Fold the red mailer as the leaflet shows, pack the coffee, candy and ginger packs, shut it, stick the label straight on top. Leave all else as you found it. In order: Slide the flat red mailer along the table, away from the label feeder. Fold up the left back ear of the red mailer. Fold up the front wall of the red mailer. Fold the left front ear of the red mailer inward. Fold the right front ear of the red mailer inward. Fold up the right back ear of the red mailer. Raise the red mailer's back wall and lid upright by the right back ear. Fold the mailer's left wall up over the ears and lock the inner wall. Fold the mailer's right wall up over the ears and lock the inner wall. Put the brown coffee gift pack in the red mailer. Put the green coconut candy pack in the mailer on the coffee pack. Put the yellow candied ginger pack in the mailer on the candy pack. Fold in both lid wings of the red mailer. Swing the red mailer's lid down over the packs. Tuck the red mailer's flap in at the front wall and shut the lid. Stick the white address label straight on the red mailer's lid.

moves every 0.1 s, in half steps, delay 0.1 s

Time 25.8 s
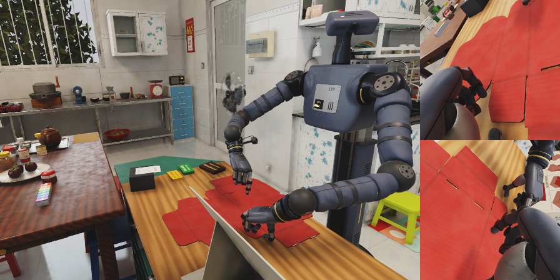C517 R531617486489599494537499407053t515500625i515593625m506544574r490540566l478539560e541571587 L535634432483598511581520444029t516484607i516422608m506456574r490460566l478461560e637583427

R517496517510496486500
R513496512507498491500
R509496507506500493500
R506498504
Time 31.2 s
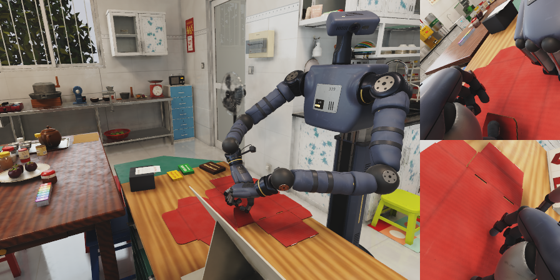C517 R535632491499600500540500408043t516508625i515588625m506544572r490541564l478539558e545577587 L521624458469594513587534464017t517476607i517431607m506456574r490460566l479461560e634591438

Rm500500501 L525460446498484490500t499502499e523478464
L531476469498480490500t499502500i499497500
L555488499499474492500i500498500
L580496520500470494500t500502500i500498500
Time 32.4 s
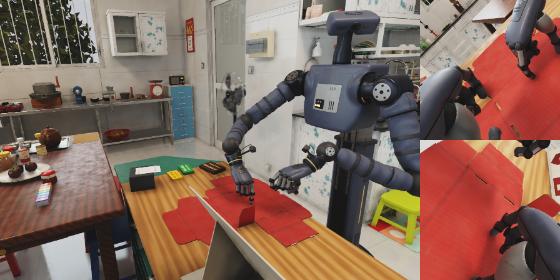C517 R535632491499600500540500408043t515508625i515588625m506544573r490541564l478539558e545577587 L567617469470595494594530517028t517483607i516423608m506456574r490460566l479461560e676601450

L536538587497476510500i500499500
L528542581495478515500t499500500e560500623
L519550574492482518500e549492587
L512552568492488520500e532490552
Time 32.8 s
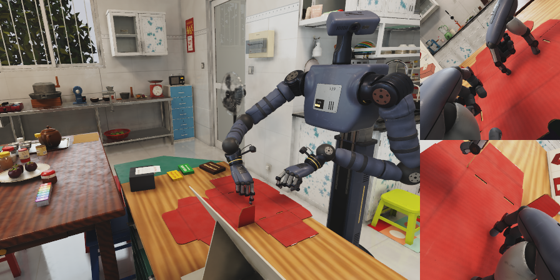C517 R535632491499600500540500408043t515508625i515588625m506544573r490541564l478539558e545577587 L575625488463592487586539533029t516484607i516422608m506456574r490460566l479461560e689604478

L504534541494494513500e516494522
L498514513
hold
hold
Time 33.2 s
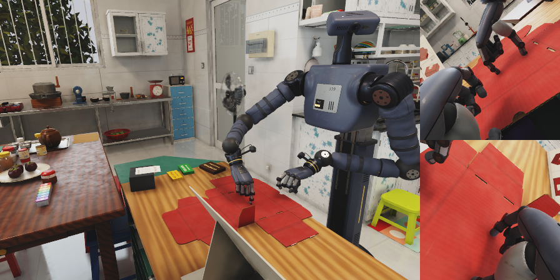C517 R535632491499600500540500408043t515508625i515588625m506544573r490541564l478539558e545577587 L576630495457588481581547535029t516484607i516422608m506456574r490460566l479461560e693603485

hold
hold
L494502496
L492504495
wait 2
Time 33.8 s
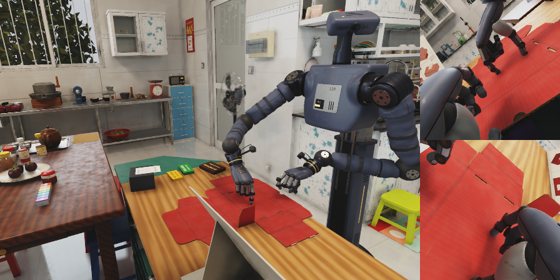C517 R535632491499600500540500408043t515508625i515588625m506544573r490541564l478539558e545577587 L576630495457588482581547535029t516484607i516422608m506456574r490460566l479461560e693603485

hold
L498524501497500510500
L496544501492502520500
L483538495492504518500
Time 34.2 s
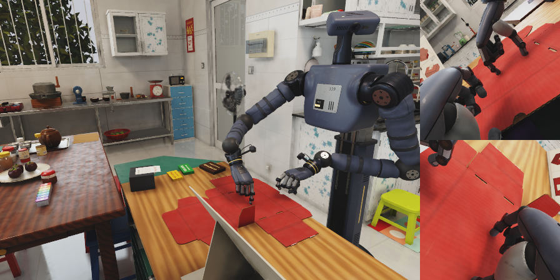C517 R535632491499600500540500408043t515508625i515588625m506544573r490541564l478539558e545577587 L576632495454587481580550534029t516484607i516422608m506456574r490460566l479461560e693603485

L469516486494502513500e477510478
L472486487495500510500e478508476
R498538511 L481464490497500510500
L483446487499498504500e491504493
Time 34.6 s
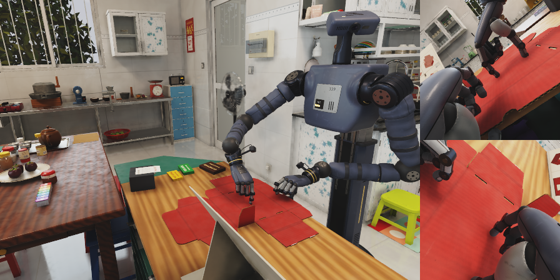C517 R535632491499600500540500408043t515508625i515588625m506544573r490541564l478539558e545577587 L571635493444580477574560530029t516484607i516422608m506456574r490460566l479461560e691604482

L477440478502494495500e478510491
L469448460508492482500e460514489
L462460443513490472500e441516483
L460472432516488467500e420518457
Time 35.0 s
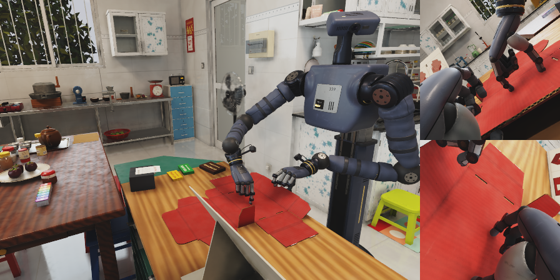C517 R535632491499600500540501408043t515508625i514589625m506544573r490541564l478539558e545577587 L568624488448582477574557534031t517485608i516422608m506456574r490460566l479461560e687605480

L461482427514488469500e414514446
L467492446511492477500t499495499i500504499m500500499l500500499
L475500471507498485500t499490499i501509498m500500497r500500497l501499498
L483504487t500483496i502514495l501500497
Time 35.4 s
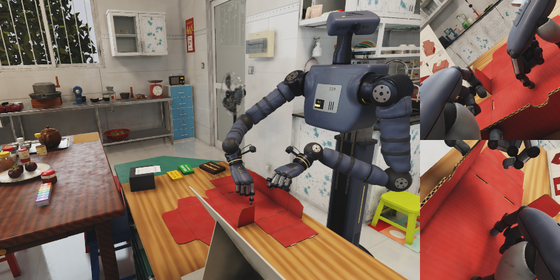C517 R535632491499600500540501408043t516508625i514589625m506544573r490541564l478539558e545577587 L562620476466592482581538545030t517485608i516423607m506456574r490460566l479461559e672608472

L486506490502500495500t500482496i502513495m500500497r500500497l501499497
L486508492502500495500t501486497i501507498m500500497r500500497
L487508494502502495500t501492498i501504501m500500497r500500497l500500498
L485508493t501491496i500503501m500500497r500500497l500500498
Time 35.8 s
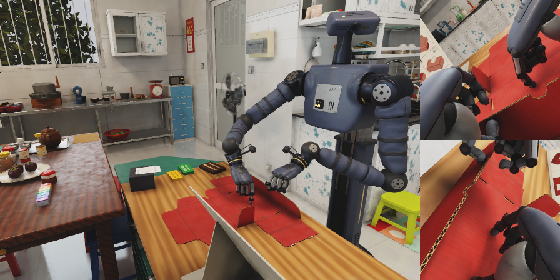C517 R535632491499600500540501408043t515508625i514589625m506544573r490541564l478539558e545577587 L560621474471594484582533546011t517473606i519437603m506456570r490460562l479460556e668608472

L479512490501502496500t501488495i501507499m500500497r500500497l500500498
L467520484t500503501i498494504m500500506r500500505l500500505e472498482
L454526479t500505501m500500504e465496474
L466522483t500509503e476498481
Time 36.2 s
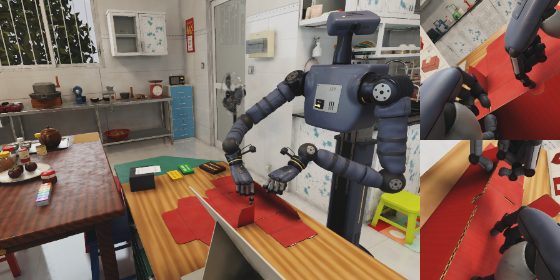C517 R535632491499600500540501408043t515508625i514589625m506544573r490541564l478539558e545577587 L557623473472595485583531545003t517467604i519441604m506457568r491460560l479461555e665608470

L485514493502500499500t500506502m500500502
Lt500504503i500499500m500500503r500500501
Lt500503502
Lt500503503
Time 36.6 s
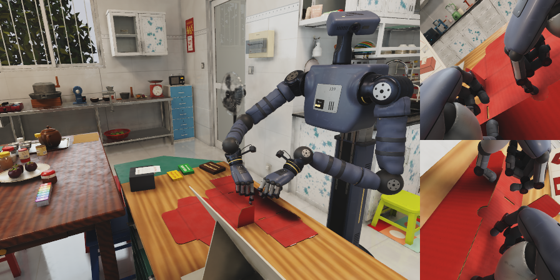C517 R535632491499600500540501408043t515508625i514589625m506544573r490541564l478539558e545577587 L553625471472595486583532545014t517474605i517433608m506457573r490460565l479461560e662608467

hold
L500506500t500506503i500497500
L516488509499508498500t500507503
L532470518501518497500t499509502i499495500
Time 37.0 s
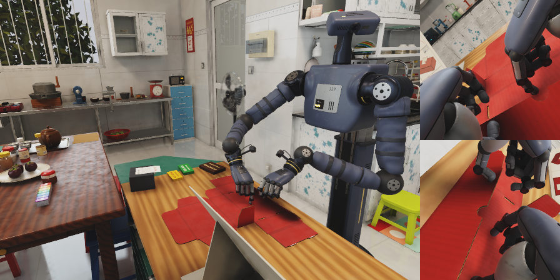C517 R535632491499600500540501408043t515508625i514589625m506544573r490541564l478539558e545577587 L553624471472595486584531545018t517477607i517431608m506457574r490460566l479461560e662608467

L536468517502526493500
L531476508504530488500t499505500i499496500
L524482502503530486500t499504499i500496500
L521486499503530486500t498504499i500495500
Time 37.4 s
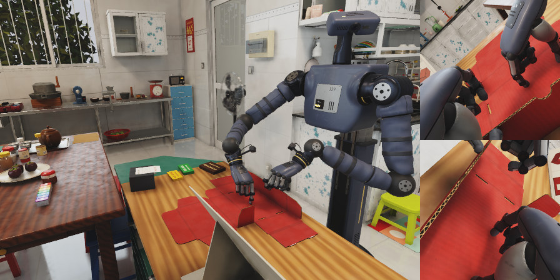C517 R535632491499600500540501408043t515508625i514589625m506544573r490541564l478539558e545577587 L561618474475597492592526529029t516485608i516426608m506457574r490460566l479461560e666606460

L523488498503532486500t498504499
L526488497503530486500t499502502i499495504
L533488492502528487500t500501503
L538488486500528489500t501500504i499496505
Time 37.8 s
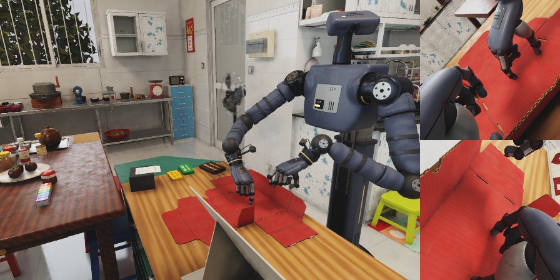C517 R535632491499600500540501408043t516508625i514589625m506544573r490541564l478539558e545577587 L568615475484599498598516508035t515489609i516420610m506457574r490460566l479461560e667601448

L543486478498528490500t500502506i499496505
L545486473498528490500i500496505
L548488468500528489500t500504508i500496507e542436427
L548490463500528489500t500502504i500498504
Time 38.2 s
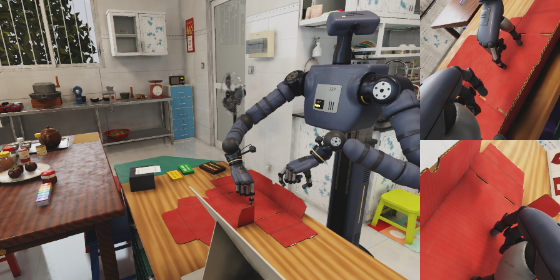C517 R535632491499600500540501408043t516508625i514589625m506544573r490541564l478539558e545577587 L579611470490600500599510487040t515491615i515415617m506457574r490460566l479461560e674593435

L543492461500526489500t500505507i500499506
L539494462500526489500t500503504i500498504
L534498464499528492500t498505505i500495505
L528502466498528494500t501502502
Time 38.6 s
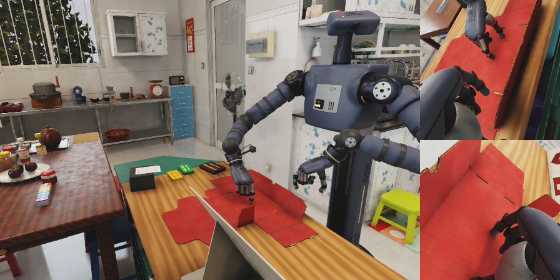C517 R535632491499600500540501408043t516508625i514589625m506544573r490541564l478539558e545577587 L589609462497600500594503467047t515496623i515411624m506457574r490460566l479461560e683577421

L524506468495528498500t501505501i500494501
L523510468492528503500t501503500i500498500
L521514469491528505500t500507500i500495500
L518520468492528507500t499503500i500498500
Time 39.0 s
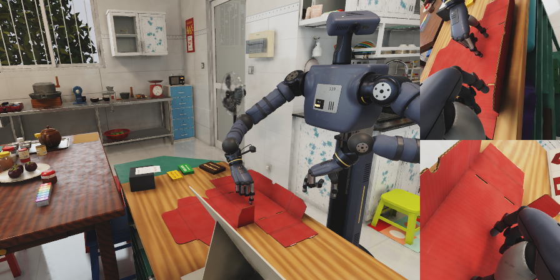C517 R535632491499600500540501408043t516508625i514589625m506544573r490541564l478539558e545577587 L595610455496600496585501448054t515500624i515405625m506457574r490460566l479461560e689563415

L516524469492530507500t500506500i500494500
L513528472491530505500t500504500
L510532475491528505500t500506499i500494499
L505538479491530505500
